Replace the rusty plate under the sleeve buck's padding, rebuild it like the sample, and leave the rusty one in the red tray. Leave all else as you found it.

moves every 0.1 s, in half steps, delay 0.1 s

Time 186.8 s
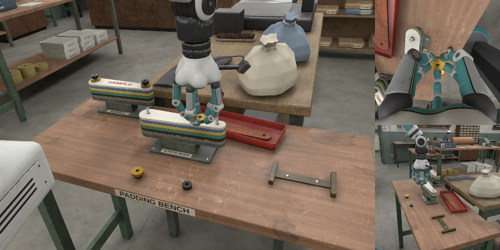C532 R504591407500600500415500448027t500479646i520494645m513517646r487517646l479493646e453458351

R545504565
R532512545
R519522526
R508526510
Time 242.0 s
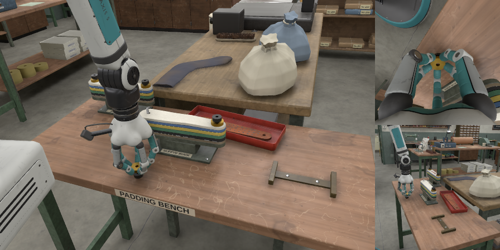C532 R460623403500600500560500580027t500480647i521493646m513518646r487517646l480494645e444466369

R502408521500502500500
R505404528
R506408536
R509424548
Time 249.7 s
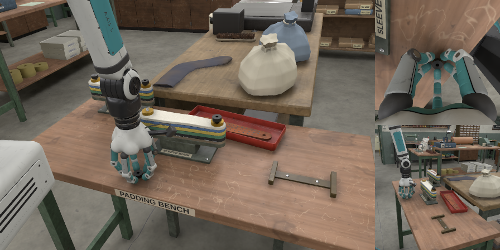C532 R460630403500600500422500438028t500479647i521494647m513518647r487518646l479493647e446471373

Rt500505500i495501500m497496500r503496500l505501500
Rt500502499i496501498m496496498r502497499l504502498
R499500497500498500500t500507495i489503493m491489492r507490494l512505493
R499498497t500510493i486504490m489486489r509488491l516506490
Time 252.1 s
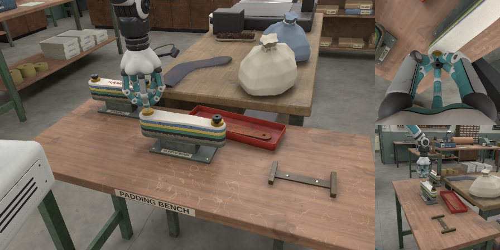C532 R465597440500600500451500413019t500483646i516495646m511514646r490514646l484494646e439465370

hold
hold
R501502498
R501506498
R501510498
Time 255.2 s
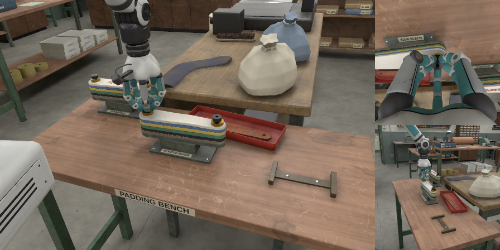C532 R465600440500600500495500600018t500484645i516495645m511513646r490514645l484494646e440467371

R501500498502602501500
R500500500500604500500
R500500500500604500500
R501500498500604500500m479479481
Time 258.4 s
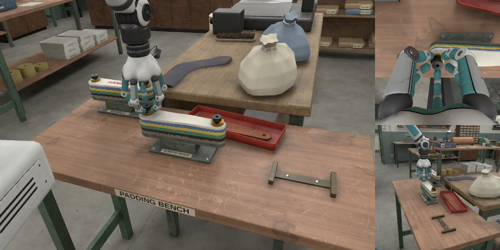C532 R465601440500600500534500406037t500473646i526492646m516522646r485521646l475492646e440467372

R501498498500396500500i499500501
R501498498500398500500
R501498498500398500500
R501498498500396500500
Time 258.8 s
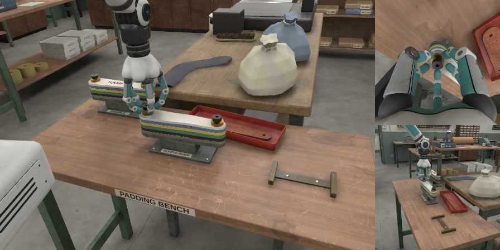C532 R465601440500600500590500457039t500473647i526491647m516522647r484522647l474492646e440467372

R501498498500396500500
R499498497500398500500
R499498497500398500500
R501498498500396500500
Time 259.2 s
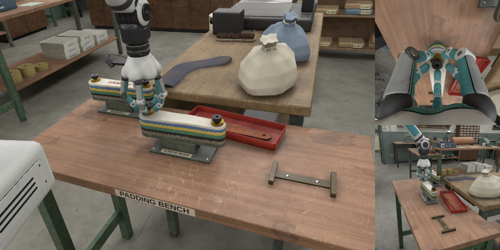C532 R465601440500600500597500523039t500473647i526492647m516522647r484522647l474492646e440467372

R501498498500396500500
R501498498500398500500
R501498498500398500500
R501498498500396500500
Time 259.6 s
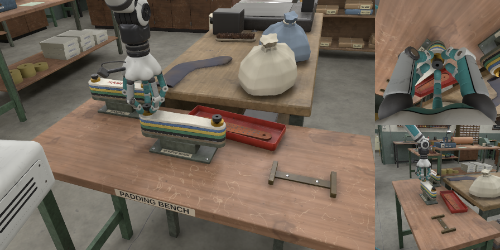C532 R465600440500600500554500584039t500473647i526492647m516522647r484522647l474492646e439467371

R501498498500396500500
R499498497500396500500
R499498497500398500500
R501498498500398500500
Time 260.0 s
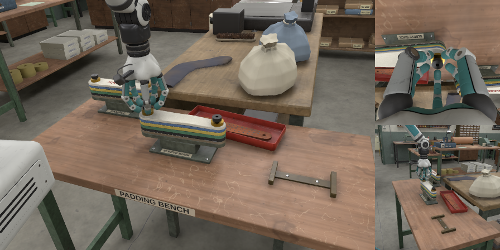C532 R465600440500600500471500596039t500473647i526492647m516522647r484522647l474492646e440467371

R501498498500396500500
R502498496500396500500
R501498498500398500500
R501498498500398500500
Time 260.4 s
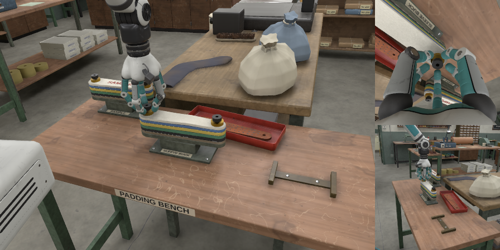C532 R465600440500600500412500548039t500473647i526492647m516522647r484522647l474492646e440467371

R499498497501396498500
R499498497501396498500
R501498498500396500500
R501498498500398500500
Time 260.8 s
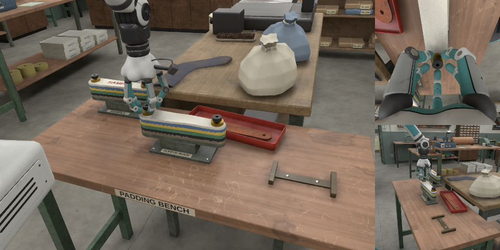C532 R465600440500600500402500483039t500473647i526492647m516522647r484522647l474492646e439466371

R501498498500406500500
R501498498500424500500
R501498498500448500500
R501498498500476500500
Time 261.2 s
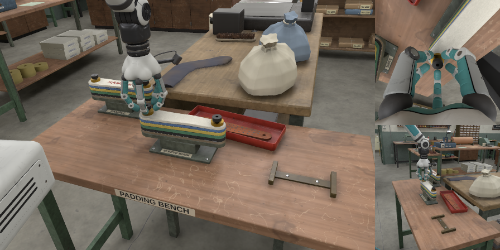C532 R465600440500600500442500419039t500473647i526492647m516522647r484522647l474492646e440467371

hold
hold
Rt500502500i498501500m499498500r501498500l501500500
Rt500506500i495502500m497496500r503495500l504501500
R499498497500504500500t500509500i492503500m495493500r505493500l508502500
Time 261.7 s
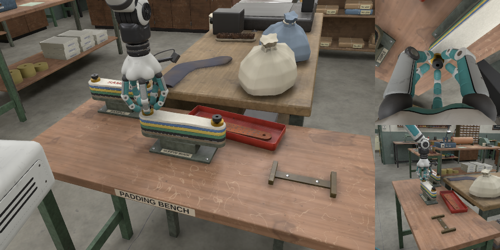C532 R465600440500600500451500413038t500474647i525492647m516522647r484522647l474492646e440467371

R499498497500510500500t500506500i495502500m496495500r504495500l510503501
R501498498500528500500t500506500i494502500m496495500r504495500l505502500
R501500498500548500500t500501499i495501499m497496499r503496499l505502499
R501500498502574501500t500508496i489503494m493491494r507490494l510503494
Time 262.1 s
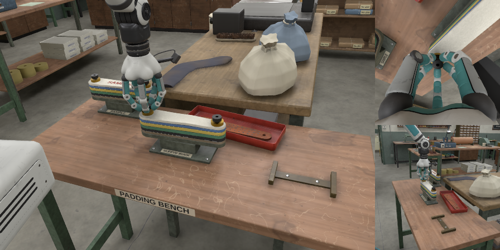C532 R465600440500600500442500418023t500481647i519494647m512516647r488516647l482494647e439467371

R501500498502594501500t500515491i480507487m487483487r513482486l520506487
R501498498500602500500t500521487i473510480m483477480r517476479l527508480
R501496498500602500500
R501496498500602500500i475511481l526506482
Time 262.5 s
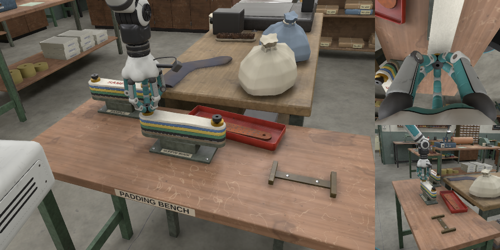C532 R465601440500600500405500469018t500483646i516493646m510514646r489514646l484496646e440467371

R501496498500604500500r517478481
R499496497500604500500m483479481l526505482
R499496497500604500500
R501496498500604500500
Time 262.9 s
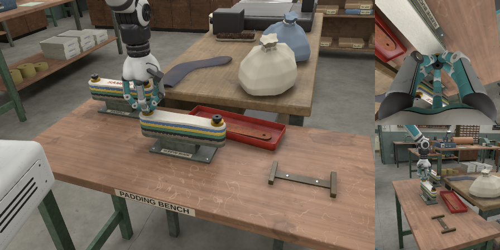C532 R465601440500600500410500544018t500484646i516493646m511513646r490513646l484496645e440467371

R501496498500602500500
R501496498502602501500i475513481l526504482
R501496498502604501500
R501496498500604500500
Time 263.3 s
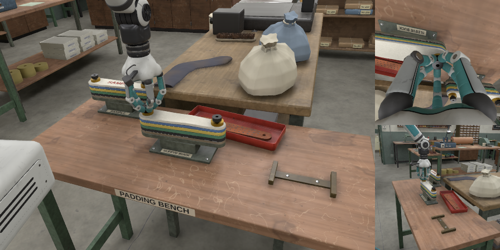C532 R465601440500600500466500594018t500484646i516493646m510513646r489513646l484495645e440467371

R500496500500604500500
R500496500500602500500
R501496498502602501500
R501496498502604501500
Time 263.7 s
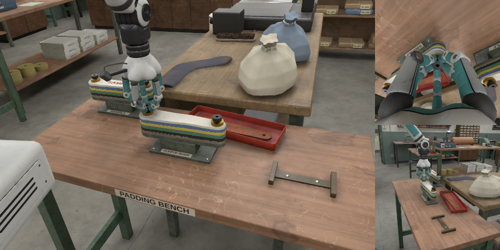C532 R465601440500600500541500591018t500484646i516494646m510514646r489513646l484495645e440467372

R501496498500604500500
R501496498500604500500
R501496498500604500500
R501496498500602500500
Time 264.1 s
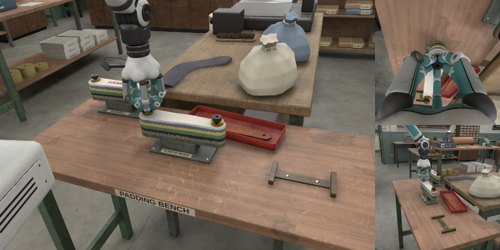C532 R465601440500600500593500536018t500484646i516494646m510514646r489513646l484495645e440467371

R501496498500602500500
R501496498502604501500
R501496498503604499500
R501496498500604500500i476513482r519479481l526504483
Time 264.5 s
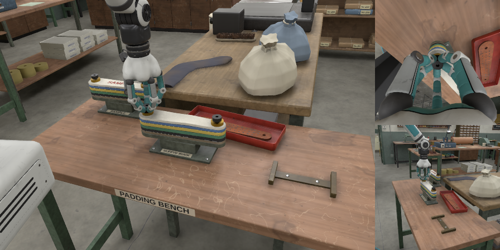C532 R465601440500600500592500461018t500484646i516494646m510514646r489513646l484495645e440467371

R501496498500602500500
R501496498500602500500
R501496498500604500500
R501496498500596500500
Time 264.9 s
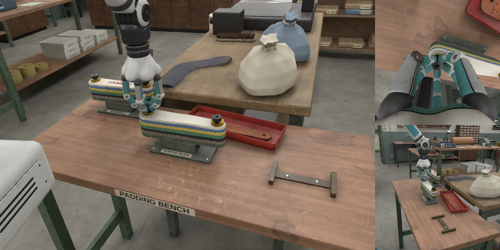C532 R465601440500600500539500408018t500484646i516494646m510514646r489513646l484495646e440467371

R501496498500576500500
R501496498500552500500
R501496498500524500500
hold
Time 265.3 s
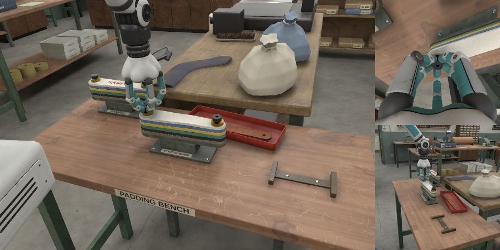C532 R465601440500600500483500401018t500484646i516494646m510514646r489513646l484495646e440467372

hold
hold
Rt499519488i475513481m484478482r520480480
R502494496
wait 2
Rt500511494i486508491m491487491r512488491l515502492
Rt500501499i498501499m499499499r501499499l502500499
Rt500499500i501500500m500501500r500501500l499500500
hold
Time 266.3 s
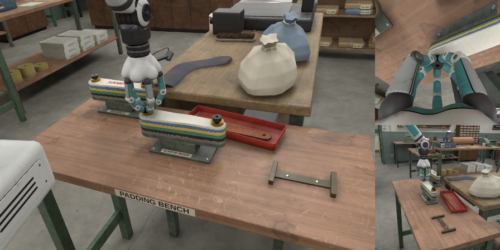C532 R465601440500600500481500402019t500483646i517494646m510514646r488514646l484495646e440467371

R499496497500496500500t500500499i500500499m500500499r500500499l500500499
R499496497500490500500t500500499i501500499m501500499r500500499
R501498498500472500500t500496499i504499499m503503499r498503499l497498499
R501498498500450500500t500492500i508498500m505507500r496507500l492497500
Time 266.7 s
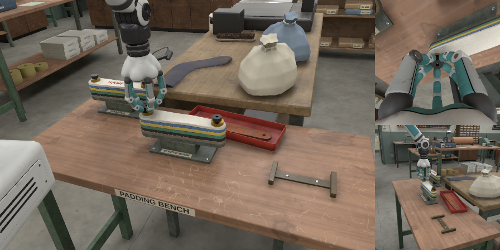C532 R465600440500600500484500401023t500481646i518493646m511516646r487515646l482494646e440466371

R501498498500426500500t500491500i507498501m504506501
R499498497500408500500t500495501
R499498497500400500500t500499501r500502501l498500501
R501498498500398500500
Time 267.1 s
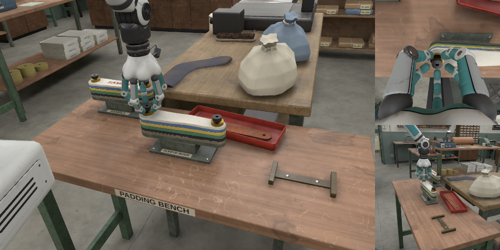C532 R465600440500600500535500406038t500472646i525491646m515521646r484522646l475491646e440466371

R501498498500396500500
R501500498500396500500m501500500
R501500498500398500500
R501498498500398500500
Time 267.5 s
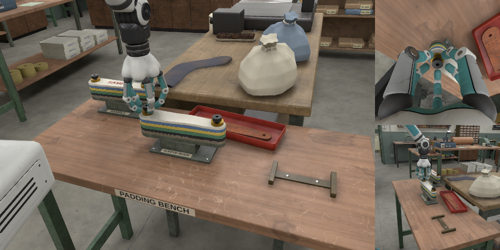C532 R465600440500600500590500457038t500473647i526491646m515522646r484522647l474492647e439466371

R501498498500396500500
R499498497500396500500
R499498497500398500500
R501498498500398500500
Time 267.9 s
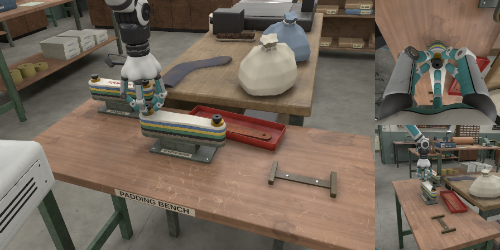C532 R465600440500600500595500532038t500473647i526491646m516522646r484522647l474492647e439466371

R501498498500396500500
R501498498500396500500
R501498498500398500500
R501498498500398500500
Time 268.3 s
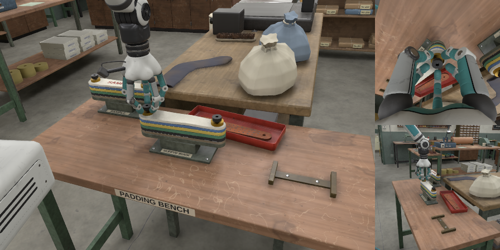C532 R465600440500600500545500589038t500473647i526491646m516522646r484522647l474492647e439466371

R501498498500398500500
R501498498500396500500
R499498497500396500500
R499498497500398500500
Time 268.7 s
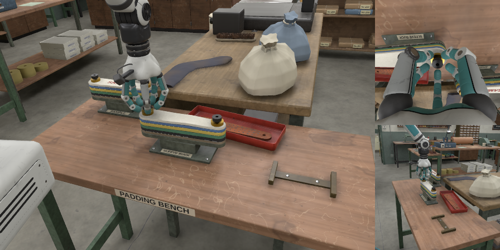C532 R465600440500600500471500596038t500473647i526491646m516522646r484522647l474492647e440466371

R501498498500398500500
R501498498501396498500
R501498498501396498500
R501498498500398500500
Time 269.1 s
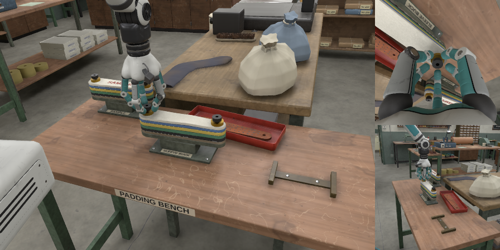C532 R465600440500600500412500548038t500473647i526491646m516522646r484522647l474492647e440466371

R501498498500398500500
R501498498500396500500
R499498497500396500500
R499500497500398500500
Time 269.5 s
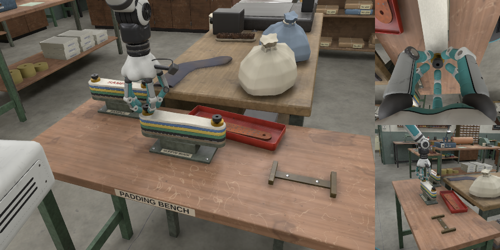C532 R465600440500600500404500474038t500473647i526491646m516522646r484522647l474492647e440466371

R501498498501406498500
R501498498501424498500
R501498498500448500500
R501498498500476500500
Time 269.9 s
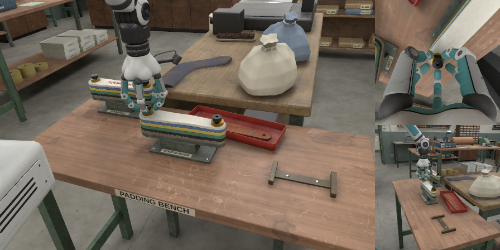C532 R465600440501600500442500419038t500473647i526491646m516522646r484522647l474492647e439466371

R501498498
hold
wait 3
R500500496
hold
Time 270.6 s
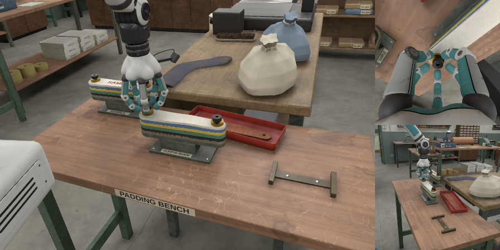C532 R465600440501600500451500413038t500473647i526491646m516522646r484522647l474492647e439466371

R501500498
hold
hold
Rt500502500i499501501r501498500l502500500
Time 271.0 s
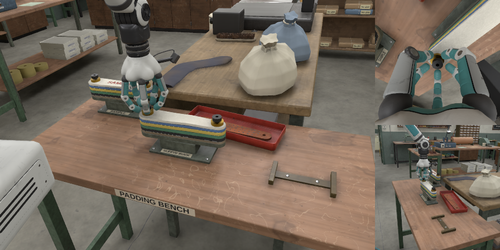C532 R465601440501600500451500413038t500473647i526491646m516522646r484522647l474492647e439467371

Rt500505500i496502501m497497501r503495500l505501500
R501498498500504500500t500508500i493503500m495494500r505492499l508502500
R501498498500510500500t500505500m494491500r503495500l505502500
R499498497500528500500t500505500i494502500m497495500r503495500l506502500
R499498497502548501500t500505500i494502500m497495500r503496500l505502500
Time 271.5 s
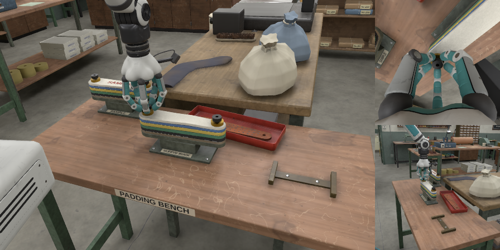C532 R465600440501600500447500415025t500480647i520494647m512517647r488516647l480493647e439467371

R501498498502574501500t500504498i494502497m496496497r504495497l506502497
R501498498499594502500t500509494i487504492m490489491r508489492l513504492
R501500498499602502500t500515490i481506486m486483485r512483486l520506486
R501498498500602500500t500518488i477507483m484479482r514480483l524508483
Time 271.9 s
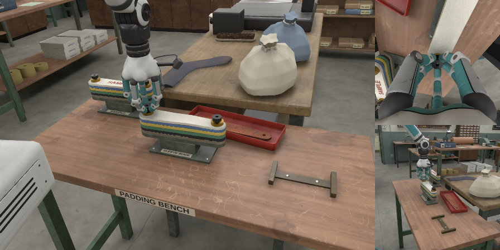C532 R465601440500600500412500452020t500481647i517495646m511514647r490514647l483494647e440467371

R501496498500602500500t500519488i475508482m484477481r516478482l525509482
R501496498500604500500
R501496498500604500500i475507483r515479482l524510482
R499496497500602500500
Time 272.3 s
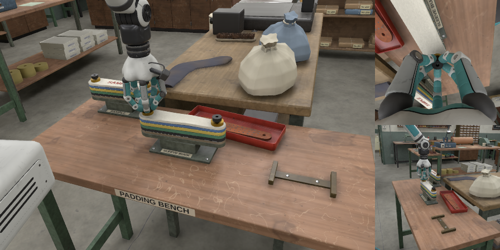C532 R465601440500600500404500526018t500483645i516496645m510514646r491513645l484494645e440467372

R499496497500602500500
R499496497500604500500
R499496497500604500500
R499496497500604500500
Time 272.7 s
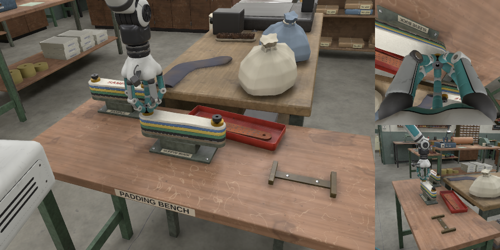C532 R465601440500600500441500581018t500483645i516495645m510514646r491513645l484494645e440467372

R499496497500604500500
R501496498500602500500m485476481l524511483
R499496497500602500500
R499496497502604501500
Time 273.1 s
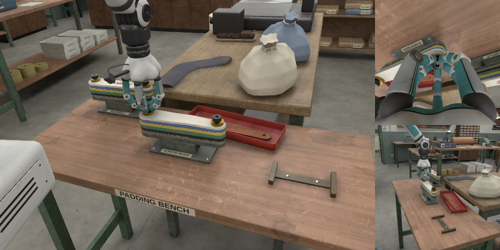C532 R465601440500600500523500597018t500483645i516495645m510514646r491513645l484494645e440467372

R499496497502604501500
R499496497500604500500
R501496498500602500500
R501496498500602500500
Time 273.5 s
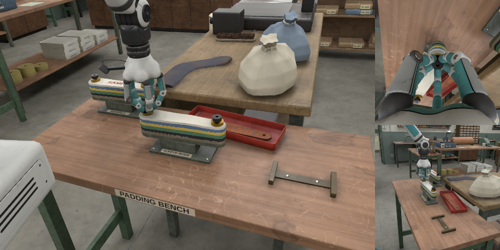C532 R465601440500600500579500561018t500483645i516495645m511514646r491514645l484495645e440467371

R501496498500604500500
R501496498500604500500
R501496498500604500500
R501496498502604501500
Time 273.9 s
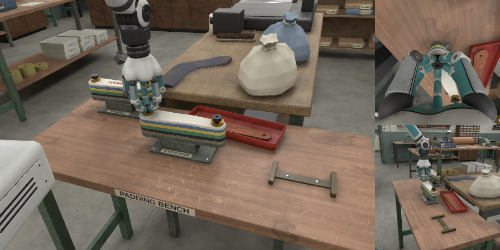C532 R465601440500600500599500489018t500483645i516495645m511514646r491514645l484495645e440467372

R501496498502602501500
R501496498500602500500
R501496498500604500500m485476481r513478483l523511483
R501496498500604500500
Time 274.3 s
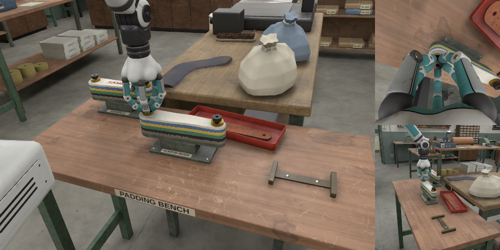C532 R465601440500600500556500417018t500483645i516495645m511514646r491514645l484495645e440467372

R501496498500594500500
R501496498500576500500
R501496498500552500500
R501494498500524500500
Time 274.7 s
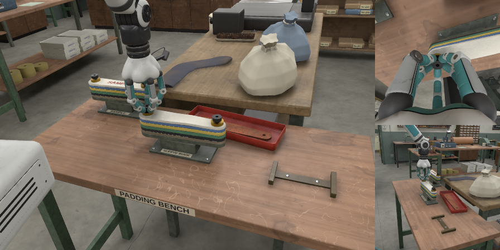C532 R465601440500600500497500400018t500483645i516495645m511514646r491513645l484495645e440467372

hold
hold
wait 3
R501492498
hold
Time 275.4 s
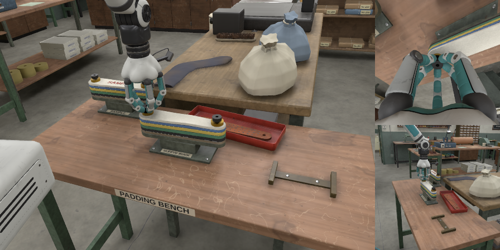C532 R465601440500600500481500402018t500483645i516495645m511514646r491513645l484495645e440467372

hold
Rt500511494i486505491m490486490r508487491l514507491
Rt500501499i498500499m499499499r501499499l501501499
Rt500499500i501500500m501500500r500501500l499500500
Rm501500500
R501494498500496500500t500500499r500500499l500500499
R501496498500490500500t500499499i500500499m500500499l500500499
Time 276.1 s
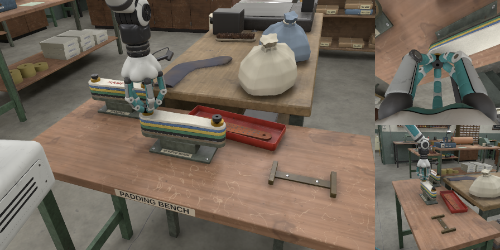C532 R465600440500600500481500402023t500481646i518495646m513515647r489516646l482494646e440467371

R501498498500472500500t500496499i504498499m502503499r498502499l496499499
R501500498500452500500t500492501i508497500m504507500r495506500l492498500
R500500496500426500500t500494501i507497501r494507500l492498501
R500498496500406500500t500496501m502504501r496505501l495498501
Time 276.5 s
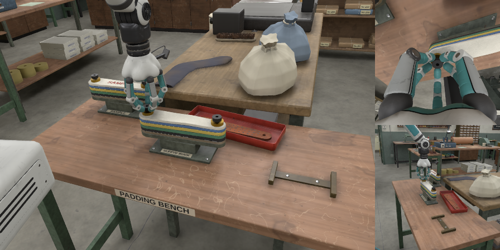C532 R465600440500600500501500400029t500477645i521494645m514518646r488518645l479493645e440467371

R501498498500398500500t500499501l498499501
R501498498500398500500r500500501
R501500498500398500500
R499498497500398500500
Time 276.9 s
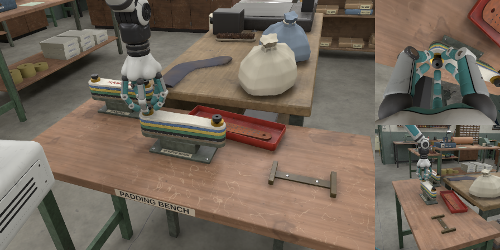C532 R465600440500600500567500426039t500473647i525492646m516522647r484522646l474491646e440467371

R499498497500396500500
R501498498500396500500
R501498498500398500500
R501498498500398500500
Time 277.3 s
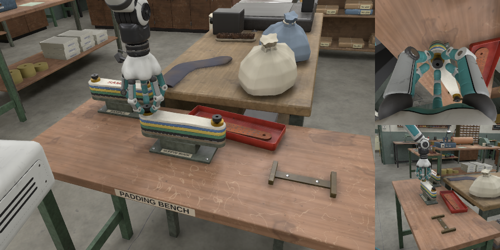C532 R465600440500600500600500494038t500473647i525492646m516522647r484522647l474491647e439466371

R501498498500396500500
R501498498500396500500
R501498498500398500500
R501498498500398500500
